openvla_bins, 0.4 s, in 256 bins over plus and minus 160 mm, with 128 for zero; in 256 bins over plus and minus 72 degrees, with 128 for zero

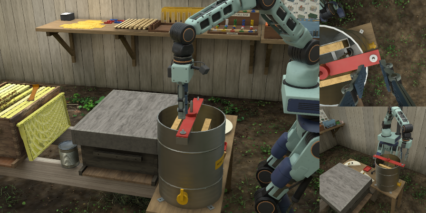R 84 15 1315, 3 92 40, -26 40 -88, 34. Base. Camera 1000, -2 -92 -40

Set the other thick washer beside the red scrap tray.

128 164 143 128 128 128 63 128 128 128
